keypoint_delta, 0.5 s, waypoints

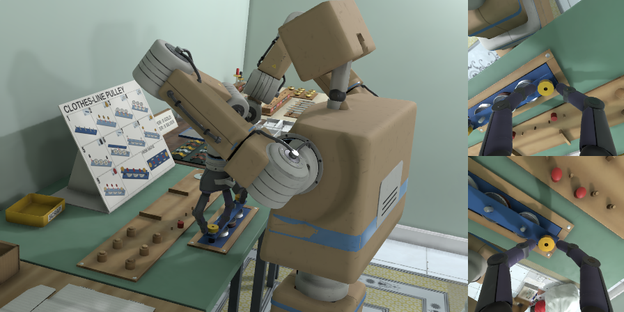R 72 586 1402, 0 100 0, -19 0 98, 33, tips 0 -25 146, 0 25 147. L 4 586 1202, 0 100 0, -73 0 -68, 33, tips 0 25 146, 0 -24 147. Base. Camera 635, 3 32 95, 100 -9 0

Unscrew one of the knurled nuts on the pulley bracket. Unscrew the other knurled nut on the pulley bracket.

R499499499445501519556500484t500500500i500500500 L500500500484501557514501444t500500500i500500500 B500500500
